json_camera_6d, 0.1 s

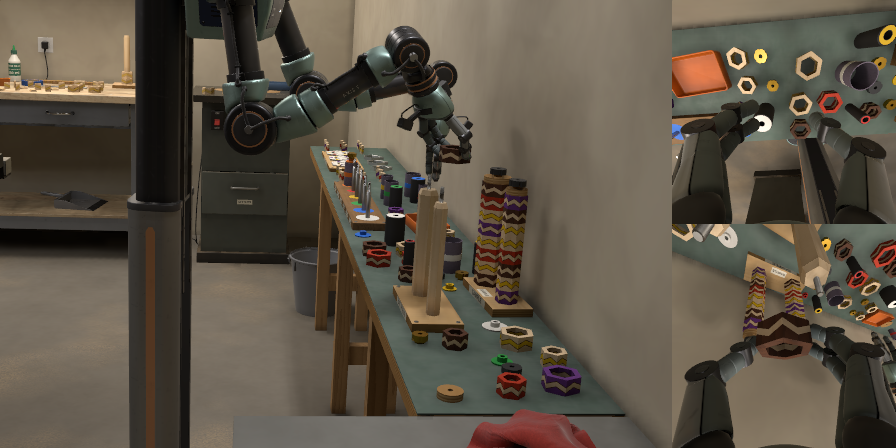R 229 -144 1737, 43 73 53, -58 -23 78, 49, tips 0 -33 145, 12 33 146, -12 33 146. L 242 -127 2181, -5 97 24, -3 24 -97, 55, tips 0 37 145, 12 -35 146, -12 -35 146. Base. Camera 594, 5 -97 -24
{"right": {"position": [0.229, -0.144, 1.737], "rotation": [-0.694, 0.641, -0.328, -0.581, -0.229, 0.781], "gripper": 0.049, "thumb": [0.000, -0.033, 0.145], "index": [0.012, 0.033, 0.146], "middle": [-0.012, 0.033, 0.146]}, "left": {"position": [0.242, -0.127, 2.181], "rotation": [0.998, 0.052, -0.019, -0.031, 0.240, -0.970], "gripper": 0.055, "thumb": [0.000, 0.037, 0.145], "index": [0.012, -0.035, 0.146], "middle": [-0.012, -0.035, 0.146]}, "base": [0.000, 0.000, 0.000]}

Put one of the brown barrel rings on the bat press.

{"right": {"position": [0.206, -0.139, 1.752], "rotation": [-0.694, 0.640, -0.329, -0.581, -0.228, 0.781], "gripper": 0.034, "thumb": [0.000, -0.010, 0.139], "index": [0.012, 0.014, 0.142], "middle": [-0.012, 0.014, 0.142]}, "left": {"position": [0.242, -0.127, 2.182], "rotation": [0.998, 0.052, -0.019, -0.031, 0.240, -0.970], "gripper": 0.056, "thumb": [0.000, 0.037, 0.145], "index": [0.012, -0.036, 0.146], "middle": [-0.012, -0.036, 0.146]}, "base": [0.000, 0.000, 0.000]}
